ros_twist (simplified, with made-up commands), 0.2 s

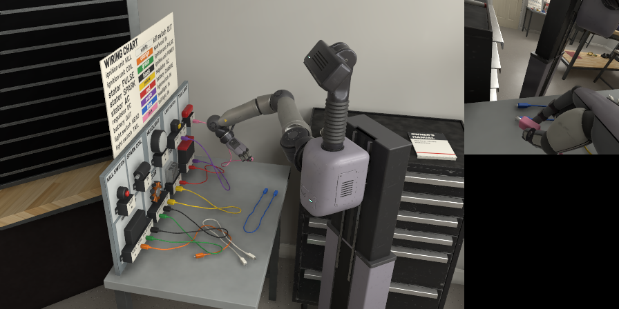R 84 -510 133, -49 -7 -87, -14 99 0, 3, tips 15 28 104, 13 49 105, 6 38 52, -9 36 47. Base. Camera 836 1043 1122, -35 -80 -49, -91 40 -1

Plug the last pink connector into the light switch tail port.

twist: {linear: {x: 0.071, y: -0.061, z: 0.064}, angular: {x: -0.02, y: 0.06, z: 1.38}}
gripper: {position: 0.000}
thumb: {thumb_x: 0.000, thumb_y: 0.000, thumb_z: 0.000}
index: {index_x: -0.001, index_y: 0.015, index_z: 0.006}
middle: {middle_x: 0.000, middle_y: 0.000, middle_z: 0.000}
ring: {ring_x: 0.000, ring_y: 0.000, ring_z: 0.000}
cmd_vel: {linear: {x: 0.000, y: 0.000}, angular: {z: 0.00}}
